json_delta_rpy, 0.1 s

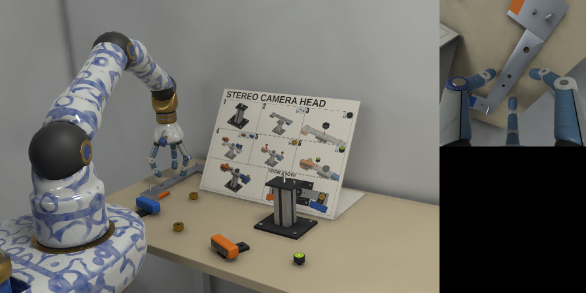R 608 248 37, 0 -1 -100, -5 100 -1, 66, tips 0 -41 147, 35 20 147, -35 20 147. Base. Camera -533 -855 603, 74 60 -30, 61 -79 -7

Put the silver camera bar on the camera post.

{"arm": {"position": {"x": -0.1, "y": -0.3, "z": -2.7}}}
